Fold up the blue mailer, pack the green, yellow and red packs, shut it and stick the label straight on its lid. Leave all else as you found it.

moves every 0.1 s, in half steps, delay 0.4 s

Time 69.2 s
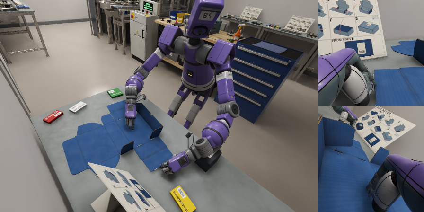C539 R477681417502595470505470405000t521544580i517551625m506543575r490540566e480649527 L522681356445581519561524575000t521456580i518454624m506456574r490460567e610638420

L471432536483516493500
L471444534481518493500e503476484
Ri499506501 L474462530483516493500
L478472528485514491500
L476472528485512491500
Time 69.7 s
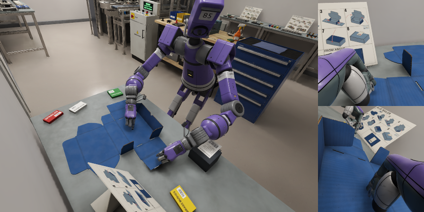C539 R477681417502595470505470405000t521544580i517551625m506543575r490540566e480649527 L515669365447583518563525574000t521456580i517452624m506456574r490460567e616635419

L475478532485514493500
Ri499505501 L475484532487514493500
L475488532487514491500
L475486532487512491500
L475490532487514491500
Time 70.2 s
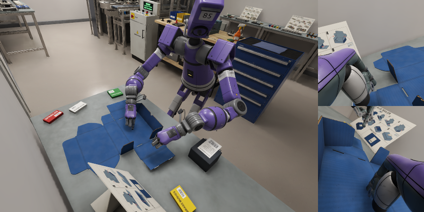C539 R477681416502595470505470405000t521544580i517551625m506543575r490540566e480649527 L509658374455589511574530559000t521456580i517452624m506456574r490460567e615630416

L476496528487516489500
L476498528487516489500
L480496524487516489500
L496494498487516491500
R500522504506502500500 L516492471489516491500
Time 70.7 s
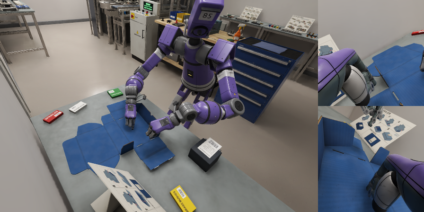C539 R477681416502595470505470405000t521544580i517551625m506543575r490540566e480649527 L503654383463593504584531545000t521456580i517452624m506456574r490460567e610629414

R491496511504514500500 L527490456491516491500
R478464520502528500500 L527484456491518493500
R462440527498534500500 L527462458493524493500
R453442534498536500500i500498500 L520444468498530494500
R441462539498536498500i501497499 L493462511500526498500
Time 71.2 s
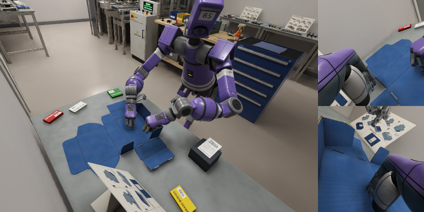C539 R477681417502595470504470405000t521544580i517551625m506543575r490540566e480649527 L501652384473596498592527528000t521456580i517452624m506456574r490460567e607626412

R433480542498536498500i501497499 L464494555502518500500
R431492542498534498500 L450514578500514502500e476512506
R429492544498534500500i500499500 L448514582500512502500e474512506
R429494544498534500500 L450512580500510502500e471514508
R429496542498534500500 L450516580500512502500e467518511
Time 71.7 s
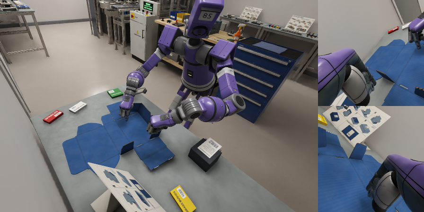C539 R466669424494595470475469408000t521544580i517550625m506543575r490540566e480651533 L506643377477597499597523506000t521456580i517452624m506456574r490460567e604618409

R429496542498536500500 L450528574500512502500e465520513
R431498542498536500500 L455542564502512502500
R435512539498534500500 L464562545502512502500
R443530537498532498500 L470584530500512502500
R466548523498520500500 L478592520500512504500
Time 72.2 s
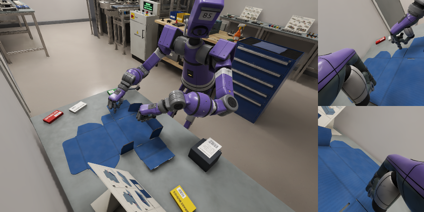C539 R446667436485595471447468421000t521544580i517548625m506543575r490540566e481652539 L492646399476597502597524495000t521456580i517452624m506456574r490460567e597622411

R485556511 L481592516500512504500
R496540504 L485588511500510502500
L491582507500510502500
L498564502500508502500
L500546500498506502500
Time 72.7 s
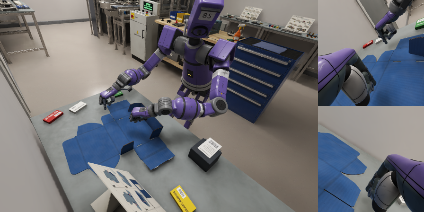C539 R430672445479594474427467440000t521544580i517548625m506543575r490540566e483654541 L482664410475597505595526484000t521456580i517452624m506456574r490460567e589631417

L502528500
L504528500500500496500
hold
hold
Li499497501
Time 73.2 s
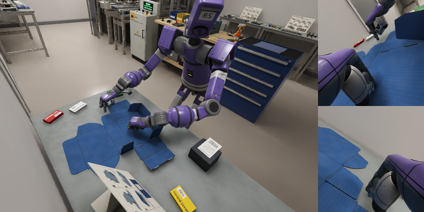C539 R430677446478594474427466440000t521544580i517548625m506543575r490540566e485655542 L479681412472596508593529476000t521456580i518455624m506456574r490460567e584637422

Li499496501
hold
R496500498 Li499495502
Li499494502
hold
Li499495502
Li499494502
